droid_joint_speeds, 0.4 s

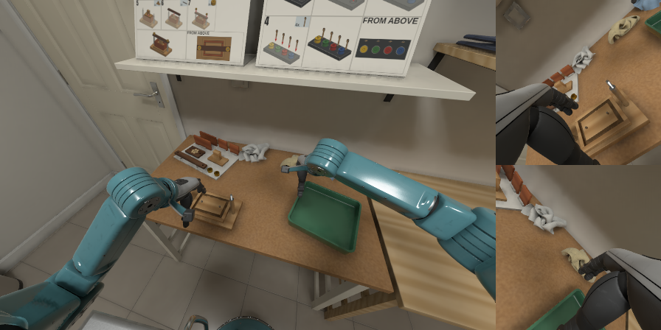R joints 71 27 -72 99 35 -84 66, 560 -92 180, 0 0 -100, 100 0 0, 96, tips 15 -12 123, 21 106 124, 4 106 125. L joints 17 30 -15 144 19 -107 34, 392 224 188, 0 0 -100, -100 0 0, 96, tips 15 12 123, 21 -106 124, 4 -106 125. Torso joints 316. Base. Head 11 43. Camera 147 15 617, 72 13 -68, 18 -98 0

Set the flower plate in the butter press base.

[0.00, 0.00, 0.00, 0.00, 0.00, 0.00, 0.00, 0.00, 0.000, 0.000, 0.000, 0.000, 0.000, 0.000, 0.000, 0.000, 0.000, 0.00, 0.00, 0.00, 0.00, 0.00, 0.00, 0.00, 0.00, 0.000, 0.000, 0.000, 0.000, 0.000, 0.000, 0.000, 0.000, 0.000, 0.000, 0.086, 0.306, -0.247, 0.00, 0.00]
